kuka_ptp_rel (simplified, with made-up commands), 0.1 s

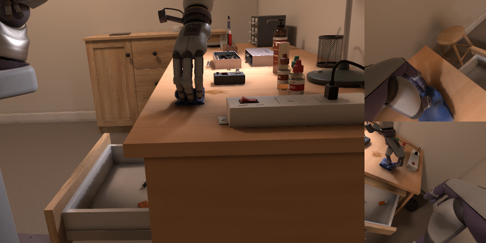R joints -44 37 108 -58 20 55, 477 137 960, 0 0 -100, 80 60 0, 106, tips 16 -12 136, 28 115 137, 5 116 138, -18 116 134. L joints 30 49 60 23 54 -88, 562 483 777, -1 -1 -100, -74 67 0, 2, tips 18 -47 133, 24 -65 137, 6 -67 137, -13 -63 134. Camera 1140 126 942, -81 48 -32, 52 85 -5

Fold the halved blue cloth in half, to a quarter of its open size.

L: PTP_REL {A1 0.00, A2 -0.13, A3 0.10, A4 0.00, A5 0.02, A6 0.01}
L: GRIP(0.0)
L: SET_thumb({thumb_x 0.0, thumb_y -1.1, thumb_z -0.7})
L: SET_index({index_x 0.0, index_y 1.0, index_z -0.3})
L: SET_middle({middle_x 0.0, middle_y 1.5, middle_z -0.4})
L: SET_ring({ring_x 0.2, ring_y 1.6, ring_z 0.0})
